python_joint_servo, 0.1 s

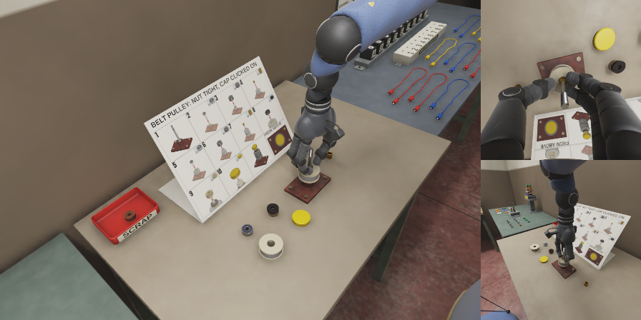R joints 135 45 -127 130 -69 21 100, 589 -248 90, 1 0 -100, 35 94 0, 17, tips 0 -20 176, 15 18 178, -15 19 178. Torso joints 540. Base. Camera 277 385 743, 49 -55 -67, -78 -62 -7
arm.servo_j([2.353, 0.782, -2.210, 2.267, -1.198, 0.365, 1.742])
arm.gripper.move(0.017)
arm.move_thumb(0.000, -0.020, 0.176)
arm.move_index(0.015, 0.018, 0.178)
arm.move_middle(-0.015, 0.019, 0.178)
torso.move(0.540)
base.move(0.000, 0.000, 0.000)

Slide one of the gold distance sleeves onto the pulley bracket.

arm.gripper.move(0.023)
arm.move_thumb(0.000, -0.023, 0.176)
arm.move_index(0.015, 0.021, 0.178)
arm.move_middle(-0.015, 0.022, 0.178)
